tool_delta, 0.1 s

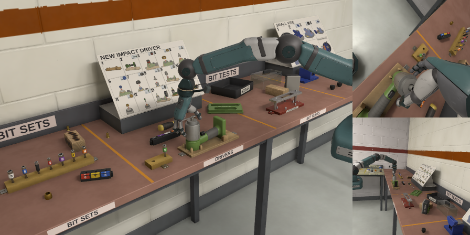R 36 572 1241, 38 84 38, -72 53 -45, 79, tips 15 0 124, 22 94 126, 4 94 125. Base. Camera 690, -2 40 92, 100 4 0

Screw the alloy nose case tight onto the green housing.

R504499500506479454500t500500500i500500500m500500500 B500500500
